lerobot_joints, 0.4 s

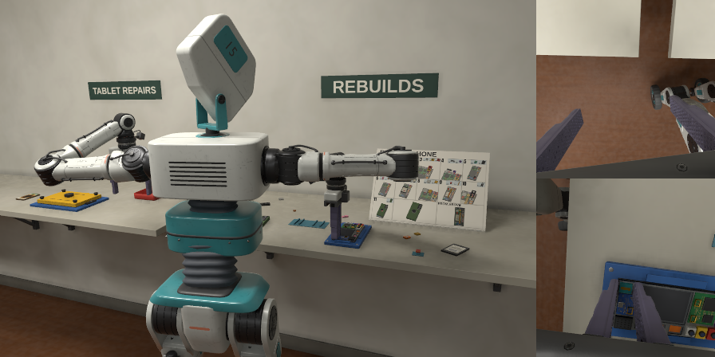R joints 89 85 -98 132 -96 83 -32, 313 -341 32, 0 0 -100, 98 -18 0, 22. L joints 135 98 -107 130 103 -114 35, 269 410 179, 0 0 -100, 0 -100 0, 128. Torso joints 389. Base. Camera -1211 -488 616, 94 24 -24, 24 -97 -4
{"right_j1.pos": 89.1, "right_j2.pos": 84.5, "right_j3.pos": -98.5, "right_j4.pos": 131.7, "right_j5.pos": -96.1, "right_j6.pos": 83.1, "right_j7.pos": -32.3, "right_grip.pos": 17, "left_j1.pos": 134.6, "left_j2.pos": 98.2, "left_j3.pos": -107.4, "left_j4.pos": 129.7, "left_j5.pos": 103.3, "left_j6.pos": -114.2, "left_j7.pos": 35.3, "left_grip.pos": 100, "t1.pos": 388.5, "forward.pos": 0.0, "left.pos": 0.0, "turn_left.pos": 0.0}

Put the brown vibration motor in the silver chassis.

{"right_j1.pos": 90.7, "right_j2.pos": 85.0, "right_j3.pos": -96.5, "right_j4.pos": 132.1, "right_j5.pos": -93.5, "right_j6.pos": 85.8, "right_j7.pos": -32.6, "right_grip.pos": 17, "left_j1.pos": 134.6, "left_j2.pos": 98.3, "left_j3.pos": -107.4, "left_j4.pos": 129.7, "left_j5.pos": 103.3, "left_j6.pos": -114.2, "left_j7.pos": 35.3, "left_grip.pos": 100, "t1.pos": 388.6, "forward.pos": 0.0, "left.pos": 0.0, "turn_left.pos": 0.0}
